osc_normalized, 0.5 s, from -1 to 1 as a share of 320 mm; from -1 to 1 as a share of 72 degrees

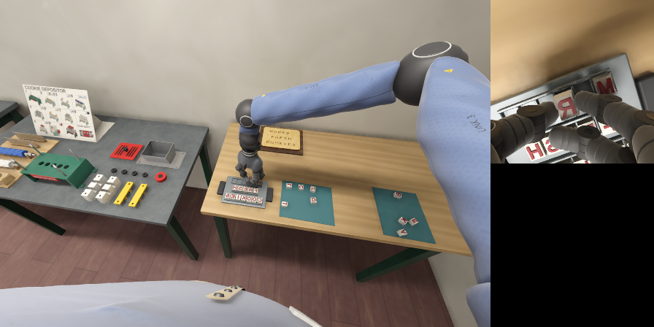R 629 185 56, 0 -2 -100, -24 -97 2, 3, tips 0 -25 177, 15 11 177, -15 -11 160. Base. Camera 131 25 798, 60 22 -77, 34 -94 0

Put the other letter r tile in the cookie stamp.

[-0.003, 0.003, -0.040, 0.005, 0.010, 0.000, 1.00, 0.000, 0.000, 0.000, 0.000, 0.000, 0.000, 0.000, 0.000, 0.000, 0.000, 0.000, 0.000]
